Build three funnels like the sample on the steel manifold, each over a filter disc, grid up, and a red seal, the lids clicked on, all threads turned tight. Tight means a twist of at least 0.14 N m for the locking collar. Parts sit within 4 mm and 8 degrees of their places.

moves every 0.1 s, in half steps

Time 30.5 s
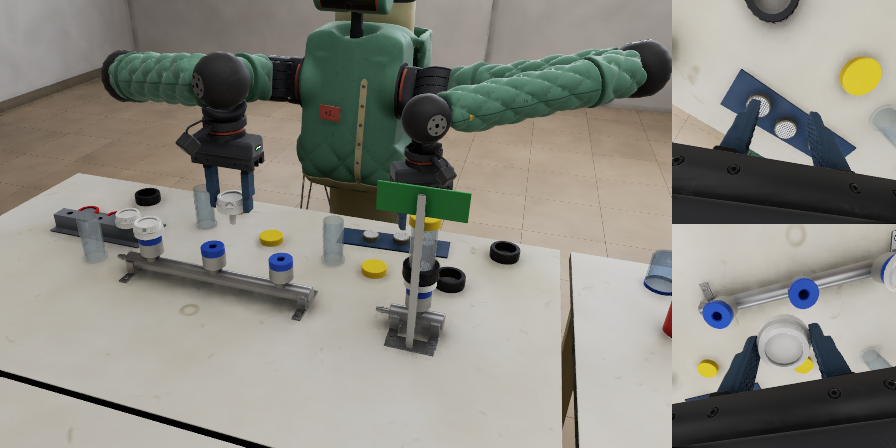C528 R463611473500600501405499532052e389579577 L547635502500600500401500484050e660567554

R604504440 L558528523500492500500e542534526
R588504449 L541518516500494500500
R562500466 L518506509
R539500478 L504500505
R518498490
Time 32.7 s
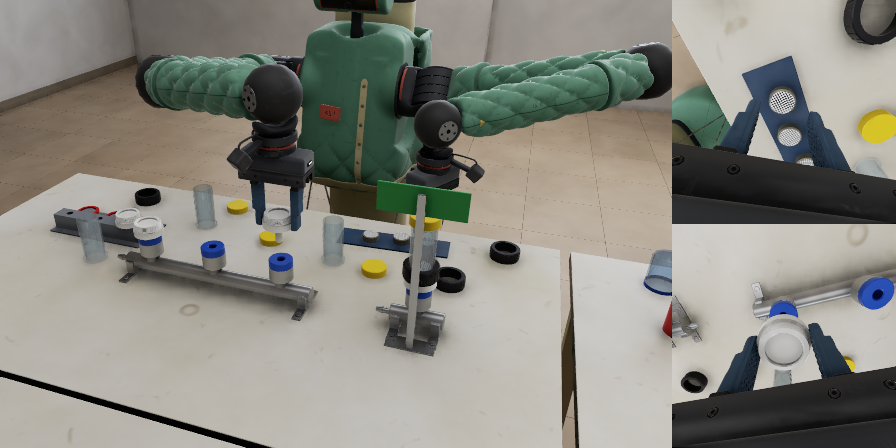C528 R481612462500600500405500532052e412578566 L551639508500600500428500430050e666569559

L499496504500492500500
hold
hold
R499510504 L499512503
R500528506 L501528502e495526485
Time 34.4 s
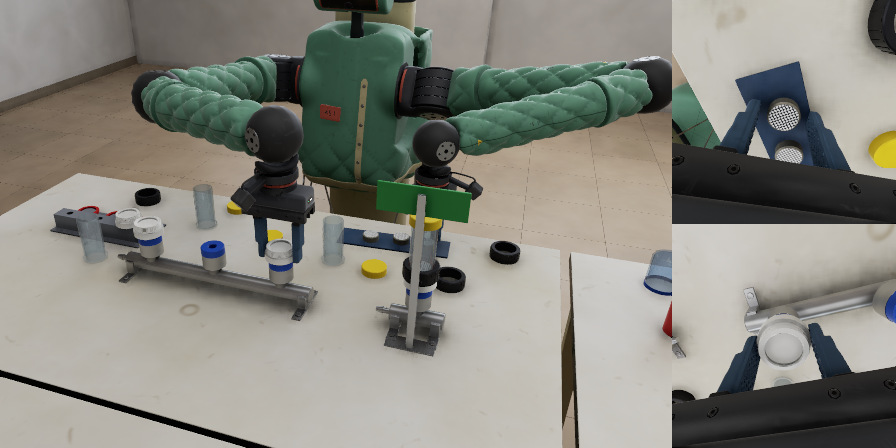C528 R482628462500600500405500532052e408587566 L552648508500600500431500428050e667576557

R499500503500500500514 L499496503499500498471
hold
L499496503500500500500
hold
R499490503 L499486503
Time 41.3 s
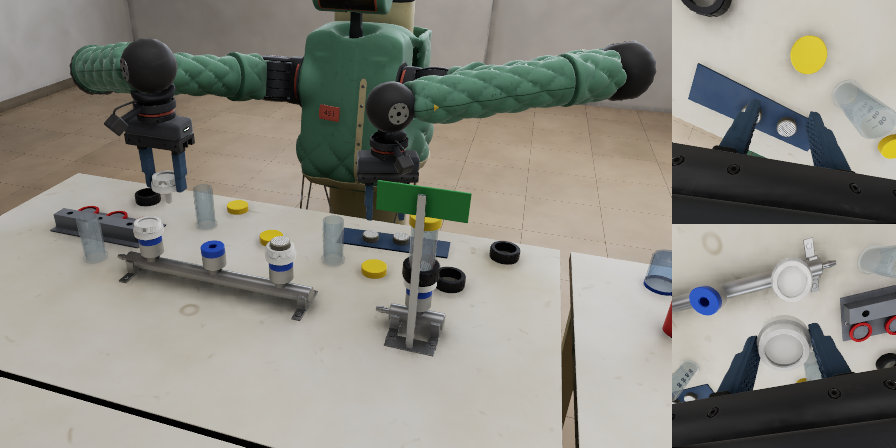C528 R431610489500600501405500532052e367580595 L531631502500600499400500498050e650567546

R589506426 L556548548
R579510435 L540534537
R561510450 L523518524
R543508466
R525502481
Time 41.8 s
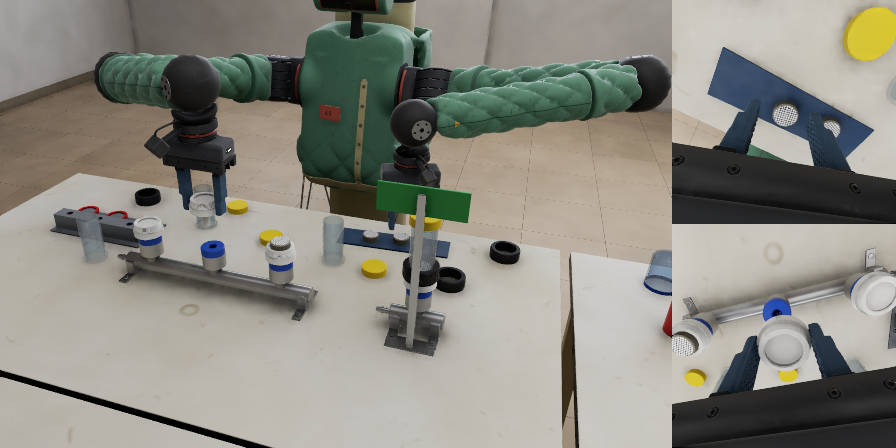C528 R450612473500600501405500532052e385580580 L541639509500600500400500498050e660573551

L497496503
R500496500
hold
hold
hold
hold
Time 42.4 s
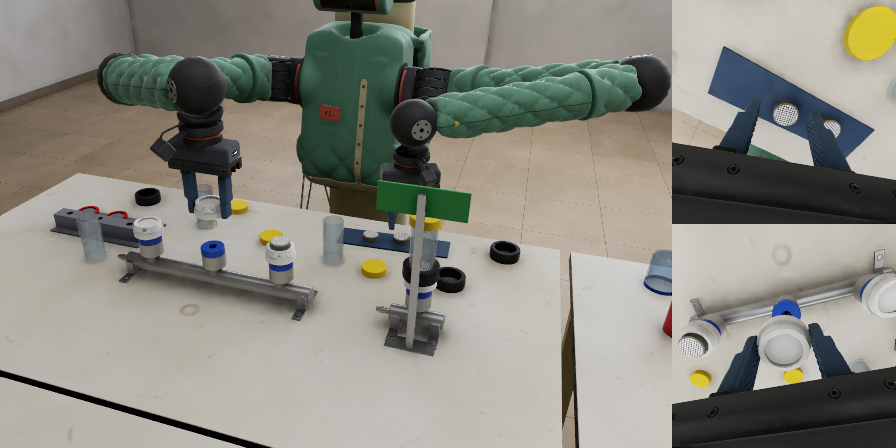C528 R451612472500600500405500532052e387580578 L541639510500600500400500498050e660573551

R496498506 L494498502
hold
R495498504
L499496503
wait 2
R499506504 L498502511
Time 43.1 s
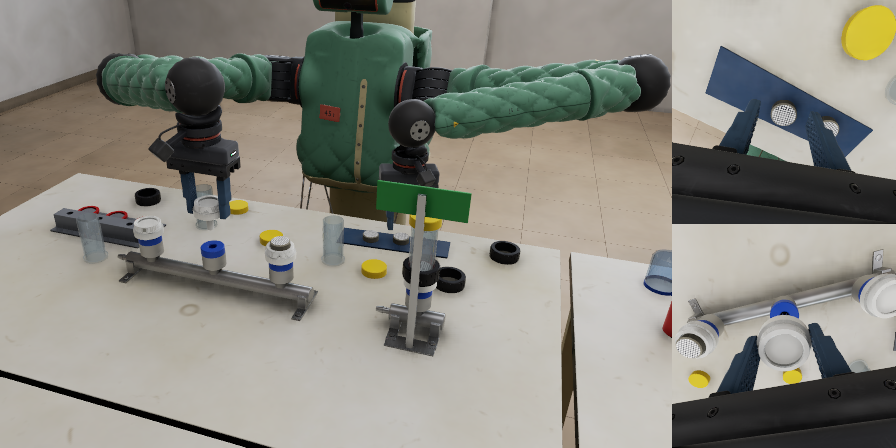C528 R451613472500600500405500532052e386581579 L540639509500600500400500498050e659573551

R497520505 L493512523
R497534503 L492524526
R496540501 L494536519e494512489
R499542503 L498536511e492510490
R501538502 L498526507
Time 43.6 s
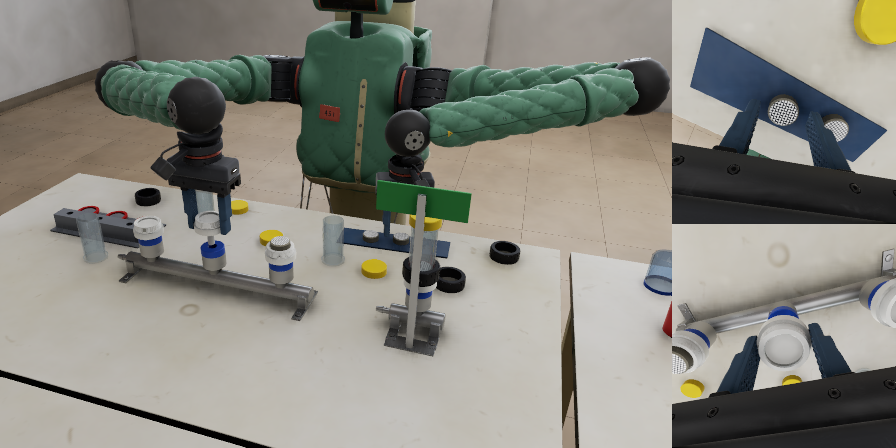C528 R450621472500600500405500532052e384585579 L539646514500600500400500498050e659575550

R499532504 L499512504
R499524504 L499502503
R499518503
R501510502
R499504503
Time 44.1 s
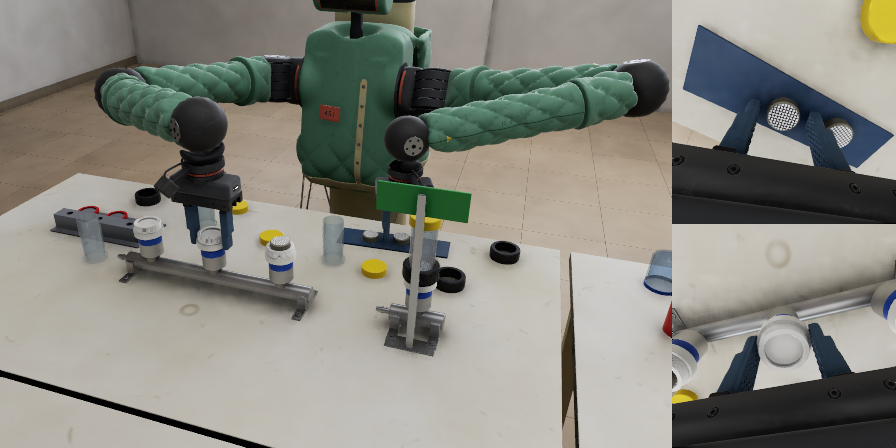C528 R451628472500600500405500532052e383589579 L539648514500600500400500498050e659576550

R499500503
hold
hold
R499500503500500500514 L499496503500500500471
hold
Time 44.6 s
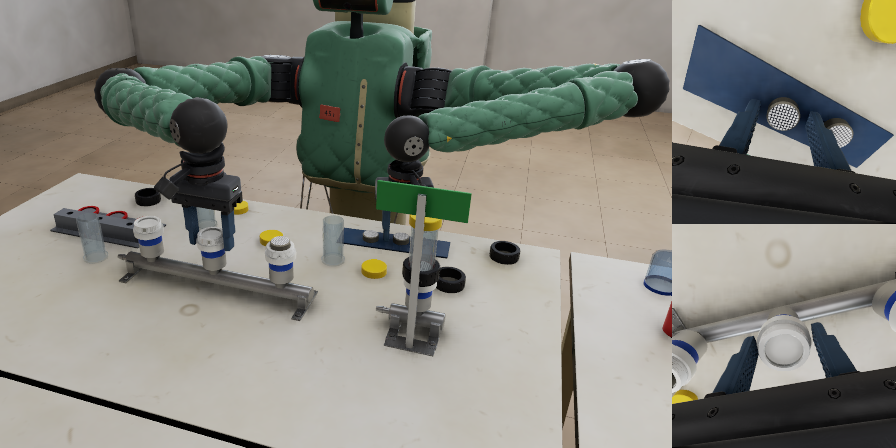C528 R451629472500600500405500532065e383589579 L539648514500600500400500498050e659576549

R499498503
hold
hold
hold
R499494503 L498492501
R499486503 L498474501
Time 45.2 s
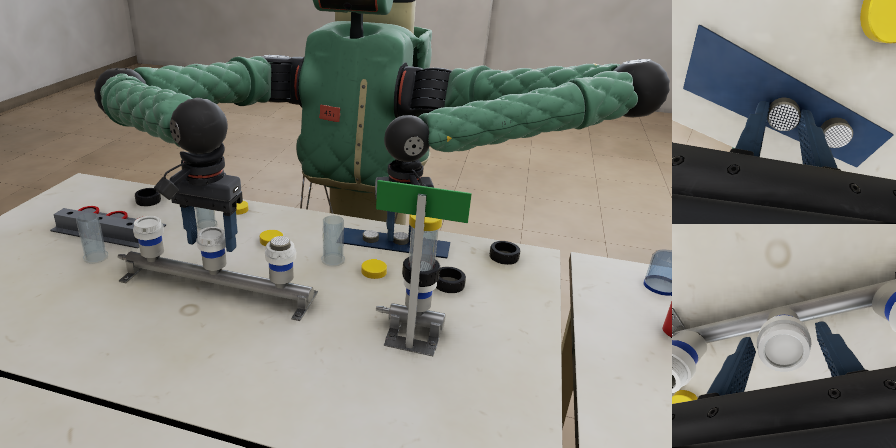C528 R451628472500600500405500532066e383589579 L539648514500600500400500498032e659575550

R499476503 L491452499
R499464503e513484496 L473430490
R496452506 L449416479
R481440519 L423414467e421448459
R462444538500500500496 L406424460e404446454
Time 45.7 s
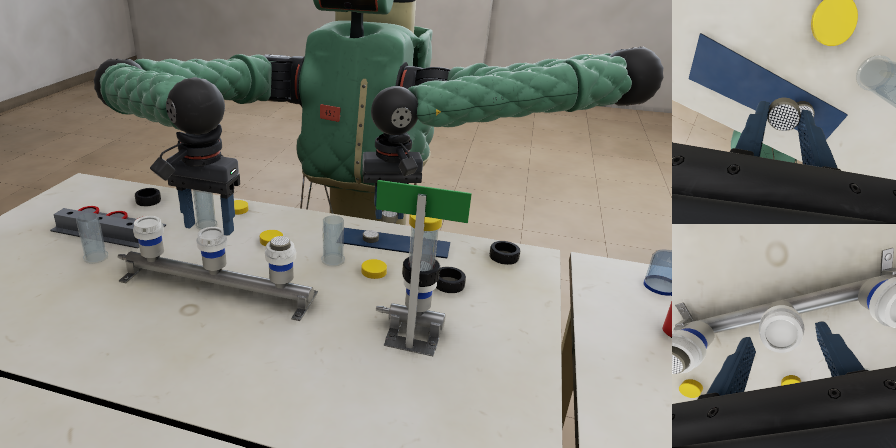C528 R449619474500600500405500532066e383583580 L530632509500600500400500498032e650567546

R436468560 L396432455
R418494576 L392444454
R411510585 L386460450
R411516587 L381472447e373482450
R413524586 L383480447e371486455
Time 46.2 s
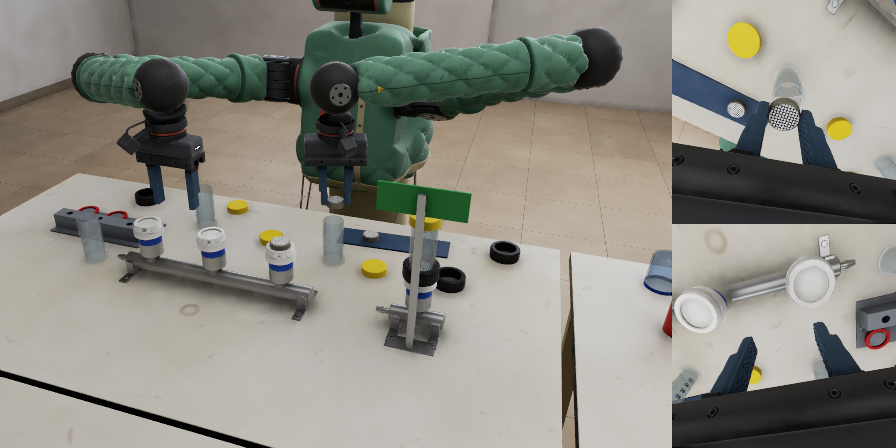C528 R430618491500600500405500532062e363584597 L502620496501600500400501498032e622557534

R410530585 L381480447e368492460
R414536584 L383480447e368500464
R414536582 L383480447e365506468
R414536584500500500500 L380480445e358510472
R414536582 L385480448e360512480
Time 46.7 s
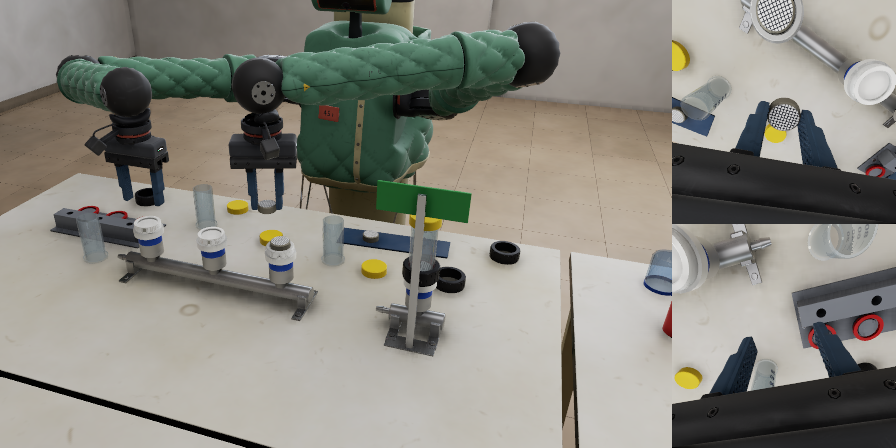C528 R408627512500600499405500532062e344591620 L471615482501600501400501498032e590554527

R416536583 L397484452e371516487
R419534580 L417486460e389520491
R429532570 L441488469e413520493
R443528557 L464490481
R460524543 L485494488
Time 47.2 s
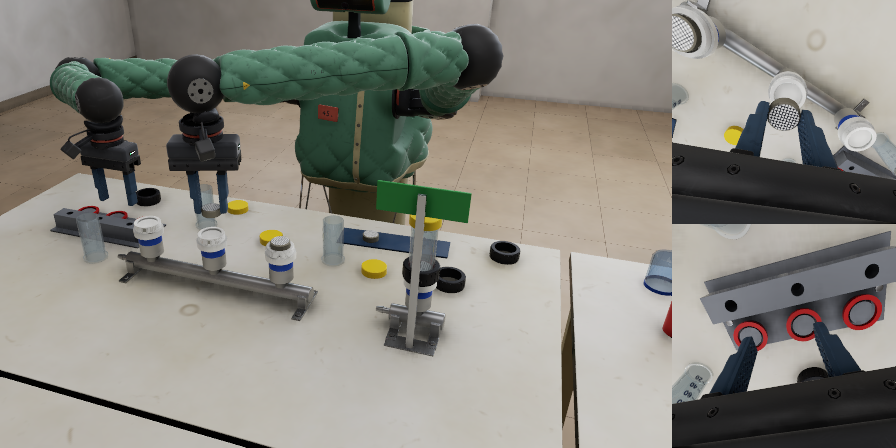C528 R389636529500600499405500532062e333597643 L452612473501600500400501498032e567556526

R474518530 L497498497
R488508515
hold
hold
hold
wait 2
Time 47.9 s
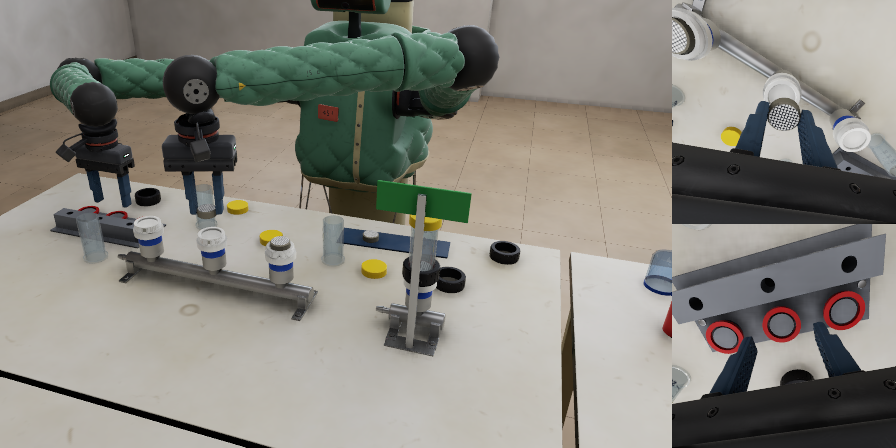C528 R384639535500600500405500532062e331599648 L450612473500600500400500498032e566556526

R504496499 L504496501
R506496498 L506496500
R506496498
R504496501
L503496503
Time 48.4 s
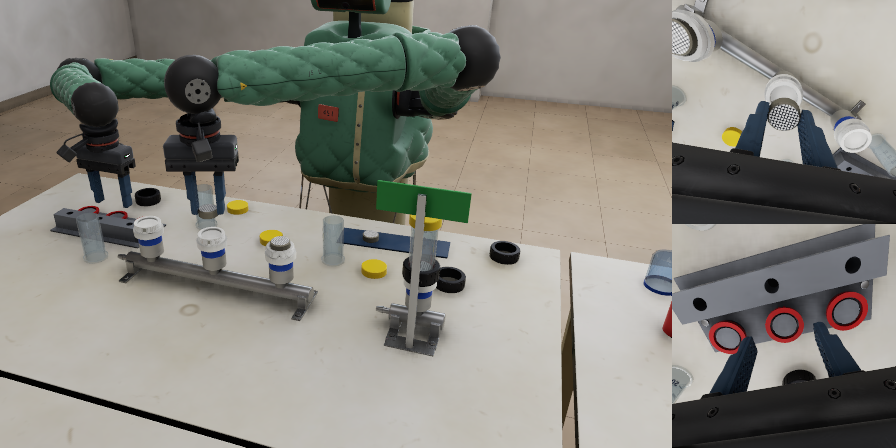C528 R384639534500600500405500532062e331599648 L451612472500600500400500498032e567556526

hold
R503500501 L504500501
R503512501 L504512501
R503524501 L503526501
R501532502 L503532503501498502500
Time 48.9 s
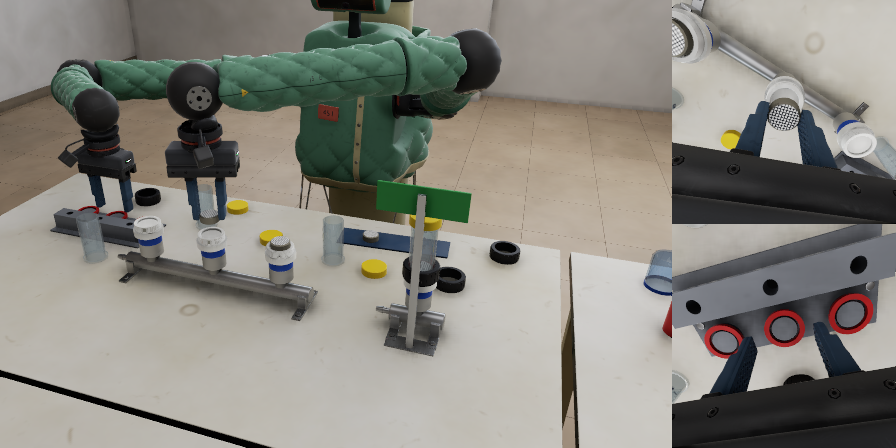C528 R384643534500600500405500532062e331600648 L451616472500600500400500498032e567557525

R501530502 L503530503
R503524501 L503526503e485520492
R504512501 L501520502
L501510502
L503508501
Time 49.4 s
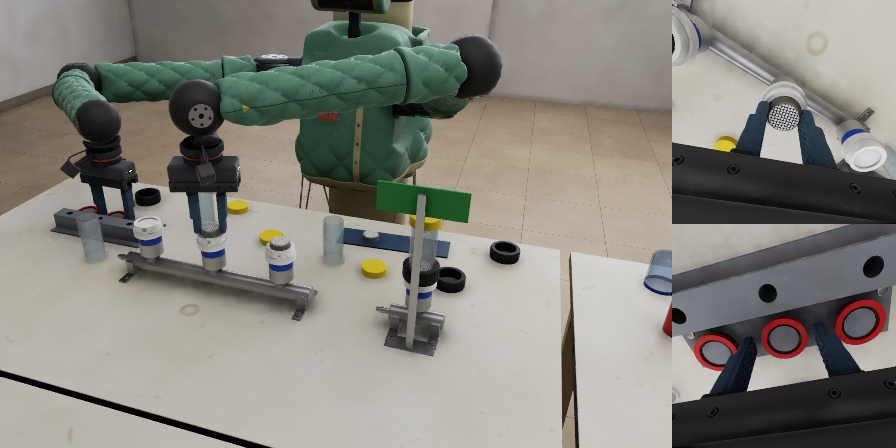C528 R384648534500600500405500532062e331602648 L451622473500600500400500497032e568560524

hold
hold
hold
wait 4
R503498501500500500472 L503498501500500500518
hold
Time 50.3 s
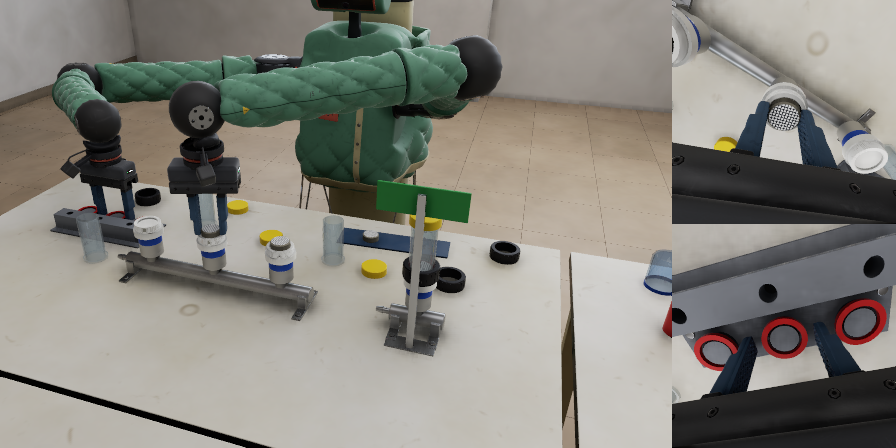C528 R384648534500600500405500532061e331602648 L451622472500600500400500497042e568560524

hold
hold
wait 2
R501490502 L503492501
R501466502e504490488 L503474503
R507440496e507478483 L511456507
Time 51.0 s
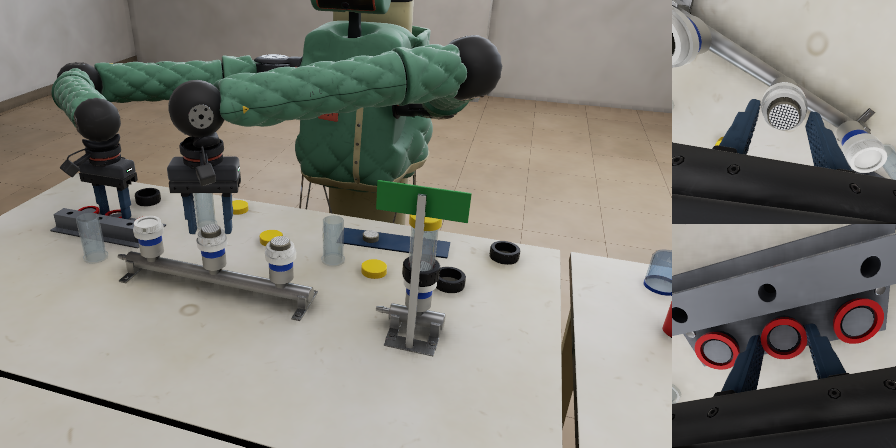C528 R384646534500600500405500532046e331601648 L451621472500600500400500497050e568560524

R525416481e518466458 L537450523
R548414461 L568464540
R573424435 L596486554e590488505
R594442416 L613508565e610494507
R600456409 L618520568e615502510
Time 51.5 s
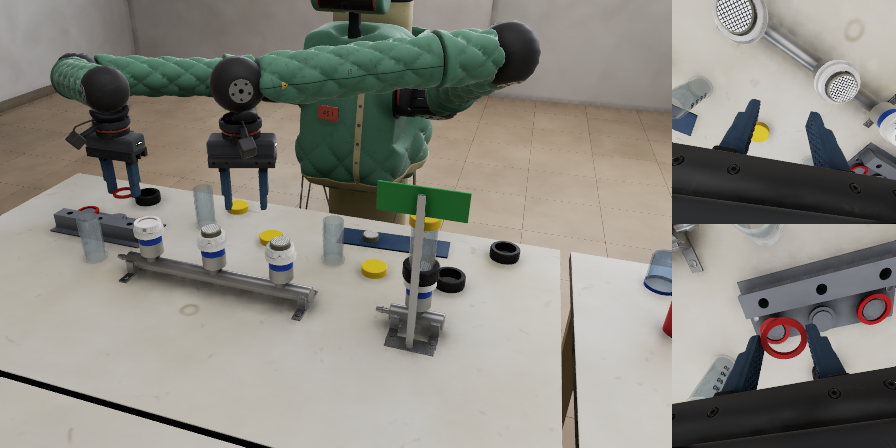C528 R398627522500600500405500532046e338592631 L469615483500600500400500497050e588554527

R597458412 L614522569e610512514
R595456413 L613518572e608514519
R597458412 L613518572e609518522
R601460411 L617518570e610522526
R602466408 L616524568e608526531
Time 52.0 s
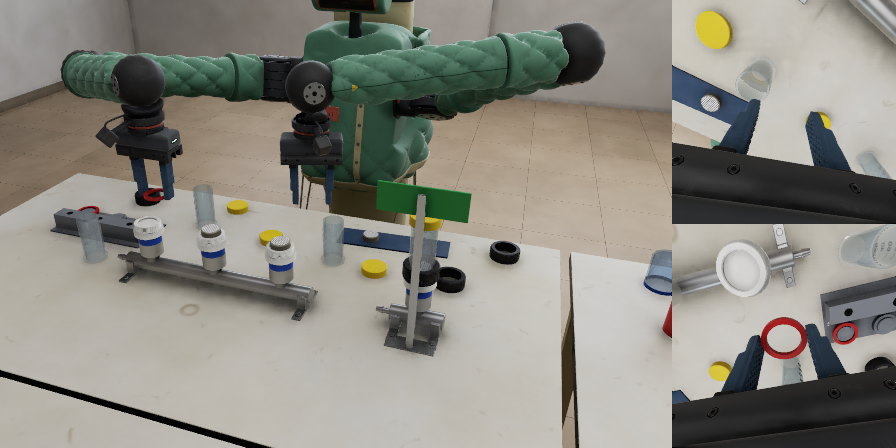C528 R422617499500600500405500532046e357584604 L497620500500600499400500497050e619556534

R603472406 L612538568e606536532
R598476410 L601552561e592542528
R591480419 L583562552e575544521
R572484433 L560564539e551542512
R551488451 L537554530
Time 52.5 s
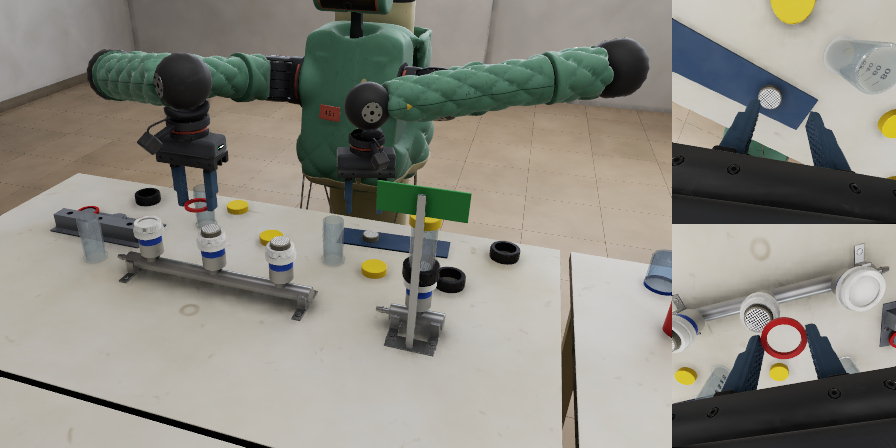C528 R447612476500600501405500532046e381579583 L520634514499600500400499497050e643564542

R532490470 L523534520
R514492487 L512516511
hold
R499498503
hold
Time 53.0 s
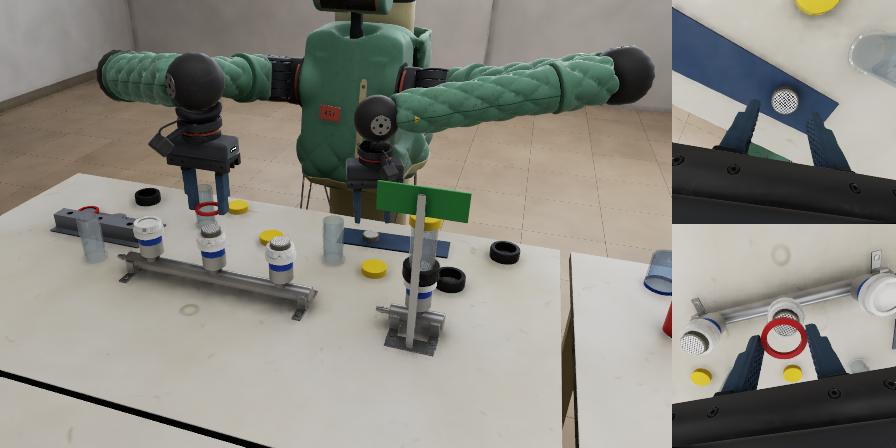C528 R451611472500600500405500532046e387579579 L524639516500600500400500497050e646567543

hold
hold
R497498505 L497496503
R494498506 L495496504
L495496504
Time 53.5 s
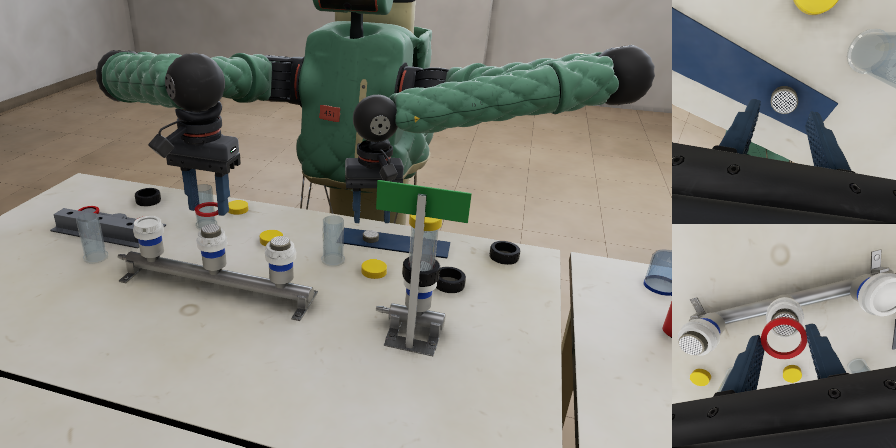C528 R451611472500600500405500532046e386579579 L523639516500600500400500497050e646567543

hold
hold
R499512504 L501512502
R499528504 L499528503500502500500
R499536503 L499536503
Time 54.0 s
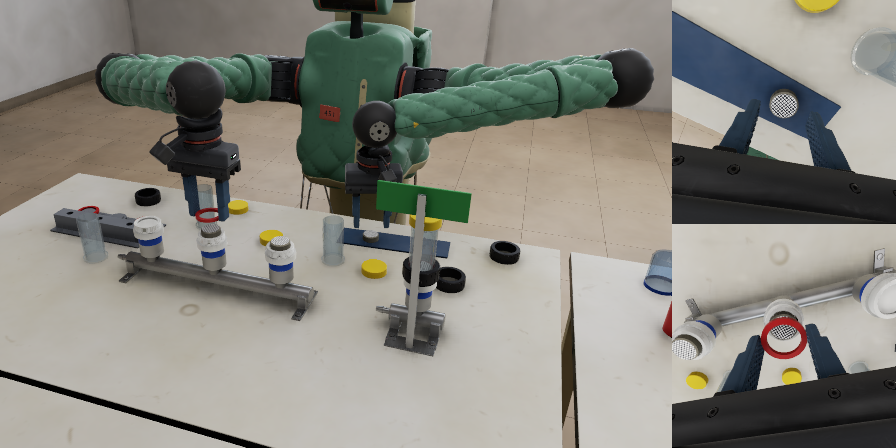C528 R451614473500600500405500532046e385581579 L523642516500600500400500497050e646569542

R499534503 L499534503
R499528503 L499526503e490510489
R499522503 L499514503
R499514504 L499504503
R499508504
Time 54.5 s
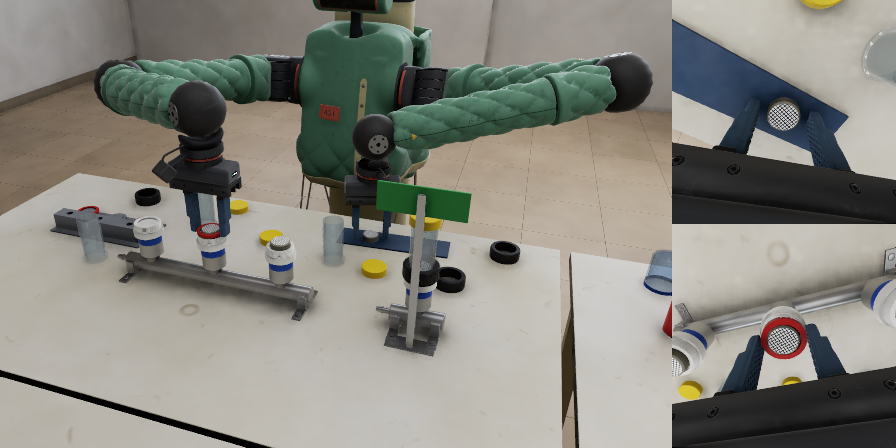C528 R451622473500600500405500532046e384584579 L523648516500600500400500498050e645570541

R501502502
hold
R499498503
hold
R499498503500500500516 L499498503497500499471
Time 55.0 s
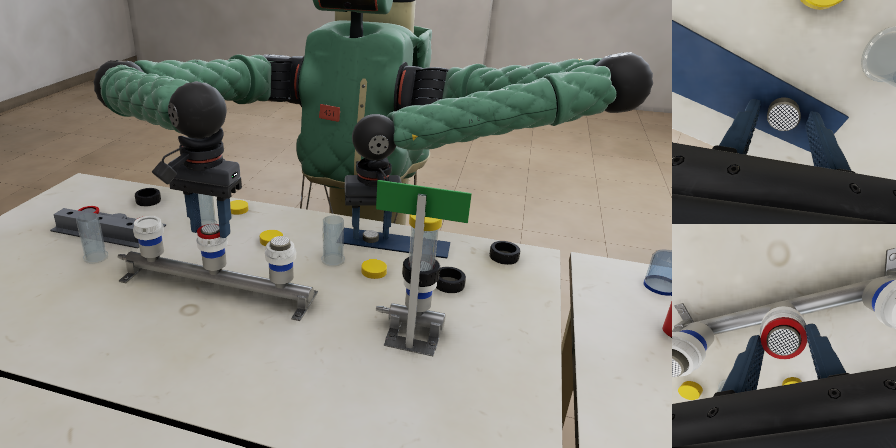C528 R451622473500600500405500532046e384585579 L523648516500600500400500498050e645571541

hold
L499496503500500500500
hold
R499494503 L499492503
R499474504 L497476503
